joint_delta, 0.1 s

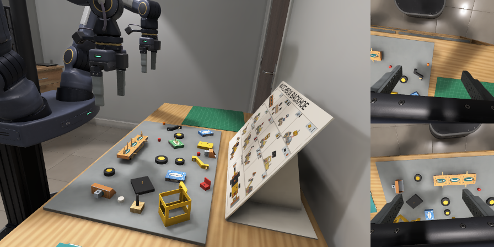R joints -4 18 1 98 -22 68 14, 441 -232 217, 0 0 -100, 0 100 0, 110. L joints -22 18 -2 98 -19 73 27, 421 145 252, 0 0 -100, 0 100 0, 110. Torso joints 501. Base. Camera 732 -783 369, -14 93 -35, 98 17 7

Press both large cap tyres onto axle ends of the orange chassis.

R501500500500501500499500 L499500500500499501501500 B522459494
